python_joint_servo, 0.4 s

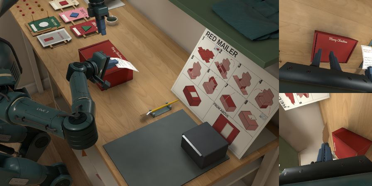R joints 109 64 -111 139 -157 52 2, 485 -157 164, 88 32 -36, -38 1 -92, 0. L joints 112 20 -104 66 -59 85 -137, 551 74 162, -2 -21 -98, -3 -98 21, 26. Torso joints 266. Base. Camera 16 -1075 965, 39 61 -68, 84 -54 0
right.servo_j([1.898, 1.121, -1.933, 2.419, -2.744, 0.913, 0.040])
right.gripper.move(0.000)
left.servo_j([1.952, 0.342, -1.824, 1.160, -1.034, 1.476, -2.398])
left.gripper.move(0.026)
torso.move(0.266)
base.move(0.000, 0.000, 0.000)

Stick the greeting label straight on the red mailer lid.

right.servo_j([1.823, 0.671, -1.865, 2.336, -2.777, 1.220, 0.265])
left.servo_j([1.951, 0.341, -1.824, 1.160, -1.033, 1.476, -2.399])
